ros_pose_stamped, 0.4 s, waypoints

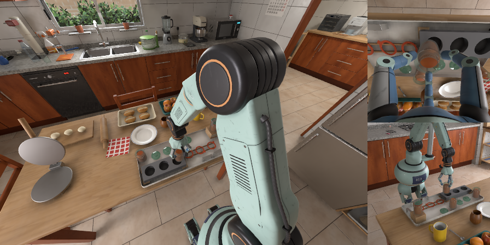R 390 48 138, 2 -1 -100, 52 86 0, 56, tips 0 -36 146, 32 18 146, -31 18 146. Base. Camera 46 177 763, 63 -29 -72, -42 -91 0
pose: {position: {x: 0.3901, y: 0.0480, z: 0.1380}, orientation: {x: 0.268, y: 0.963, z: -0.001, w: 0.008}}
gripper: {position: 0.0557}
thumb: {thumb_x: 0.0000, thumb_y: -0.0356, thumb_z: 0.1461}
index: {index_x: 0.0315, index_y: 0.0185, index_z: 0.1460}
middle: {middle_x: -0.0307, middle_y: 0.0179, middle_z: 0.1461}
base: {forward: 0.0000, left: 0.0000, turn_left: 0.000}

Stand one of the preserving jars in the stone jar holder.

pose: {position: {x: 0.3835, y: 0.0654, z: 0.1261}, orientation: {x: 0.268, y: 0.964, z: 0.002, w: 0.006}}
gripper: {position: 0.0408}
thumb: {thumb_x: 0.0000, thumb_y: -0.0196, thumb_z: 0.1414}
index: {index_x: 0.0117, index_y: 0.0068, index_z: 0.1392}
middle: {middle_x: -0.0117, middle_y: 0.0064, middle_z: 0.1394}
base: {forward: -0.0002, left: 0.0002, turn_left: 0.000}
